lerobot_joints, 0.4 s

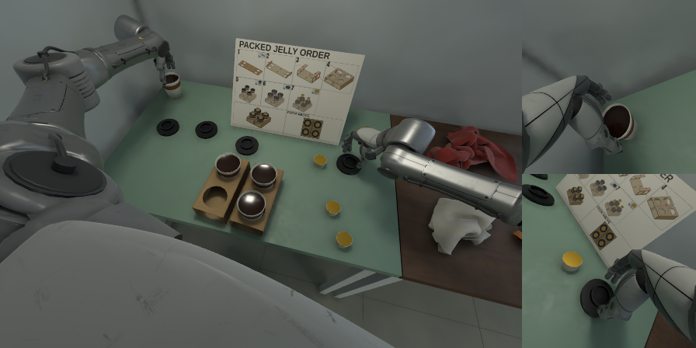R joints 62 37 -83 93 44 -41 41, 672 -16 50, 0 0 -100, 71 70 0, 56, tips 13 15 134, 25 87 136, 7 87 135, -11 43 72. L joints 41 68 -49 52 68 -41 28, 677 759 111, 0 0 -100, -87 -50 0, 86, tips 10 0 134, 26 -102 136, 7 -103 135, -11 -43 71. Torso joints 781. Base. Head 28 57. Camera 118 36 665, 48 26 -84, 47 -88 0
{"right_j1.pos": 61.7, "right_j2.pos": 36.6, "right_j3.pos": -83.2, "right_j4.pos": 93.1, "right_j5.pos": 43.8, "right_j6.pos": -40.6, "right_j7.pos": 41.2, "right_grip.pos": 54, "right_thumb_x.pos": 12.7, "right_thumb_y.pos": 15.0, "right_thumb_z.pos": 134.0, "right_index_x.pos": 25.3, "right_index_y.pos": 87.0, "right_index_z.pos": 135.6, "right_middle_x.pos": 6.8, "right_middle_y.pos": 86.5, "right_middle_z.pos": 134.9, "right_ring_x.pos": -10.6, "right_ring_y.pos": 43.4, "right_ring_z.pos": 71.9, "left_j1.pos": 41.2, "left_j2.pos": 68.3, "left_j3.pos": -48.6, "left_j4.pos": 52.1, "left_j5.pos": 67.9, "left_j6.pos": -41.1, "left_j7.pos": 27.9, "left_grip.pos": 83, "left_thumb_x.pos": 10.3, "left_thumb_y.pos": 0.3, "left_thumb_z.pos": 133.9, "left_index_x.pos": 26.0, "left_index_y.pos": -102.1, "left_index_z.pos": 135.5, "left_middle_x.pos": 7.2, "left_middle_y.pos": -102.5, "left_middle_z.pos": 135.5, "left_ring_x.pos": -10.7, "left_ring_y.pos": -43.1, "left_ring_z.pos": 71.2, "t1.pos": 780.5, "forward.pos": 0.0, "left.pos": 0.0, "turn_left.pos": 0.0, "pan.pos": 28.3, "tilt.pos": 57.0}

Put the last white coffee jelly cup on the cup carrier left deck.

{"right_j1.pos": 61.7, "right_j2.pos": 36.5, "right_j3.pos": -83.2, "right_j4.pos": 93.1, "right_j5.pos": 43.8, "right_j6.pos": -40.6, "right_j7.pos": 41.2, "right_grip.pos": 53, "right_thumb_x.pos": 12.6, "right_thumb_y.pos": 15.2, "right_thumb_z.pos": 134.0, "right_index_x.pos": 25.4, "right_index_y.pos": 87.1, "right_index_z.pos": 135.6, "right_middle_x.pos": 6.8, "right_middle_y.pos": 86.6, "right_middle_z.pos": 134.9, "right_ring_x.pos": -10.6, "right_ring_y.pos": 44.2, "right_ring_z.pos": 71.4, "left_j1.pos": 41.5, "left_j2.pos": 67.1, "left_j3.pos": -48.6, "left_j4.pos": 50.0, "left_j5.pos": 68.3, "left_j6.pos": -40.4, "left_j7.pos": 26.5, "left_grip.pos": 83, "left_thumb_x.pos": 10.4, "left_thumb_y.pos": -0.5, "left_thumb_z.pos": 133.9, "left_index_x.pos": 26.0, "left_index_y.pos": -101.5, "left_index_z.pos": 135.5, "left_middle_x.pos": 7.1, "left_middle_y.pos": -101.9, "left_middle_z.pos": 135.5, "left_ring_x.pos": -10.7, "left_ring_y.pos": -43.1, "left_ring_z.pos": 71.3, "t1.pos": 780.5, "forward.pos": 0.2, "left.pos": 0.3, "turn_left.pos": 0.0, "pan.pos": 28.2, "tilt.pos": 57.0}
